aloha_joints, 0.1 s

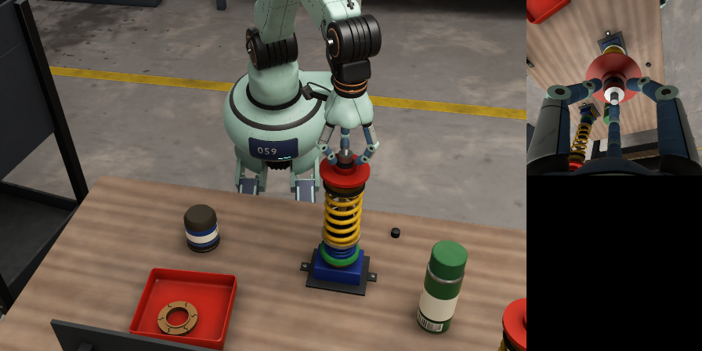R joints -22 18 70 -4 82 -99, 488 186 361, -1 0 -100, -52 85 0, 42, tips 0 -29 146, 25 14 146, -25 14 146. Torso joints 166. Base. Camera 1410 129 1097, -75 -9 -65, -8 100 -4
[-0.385, 0.316, 1.224, -0.075, 1.429, -1.729, 0.29, 0.000, -0.029, 0.146, 0.025, 0.014, 0.146, -0.025, 0.014, 0.146, 0.166, 0.000, 0.000, 0.000]

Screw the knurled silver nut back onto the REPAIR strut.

[-0.383, 0.315, 1.227, -0.069, 1.426, -2.195, 0.25, 0.000, -0.026, 0.145, 0.021, 0.012, 0.145, -0.021, 0.012, 0.145, 0.166, 0.000, 0.000, 0.000]
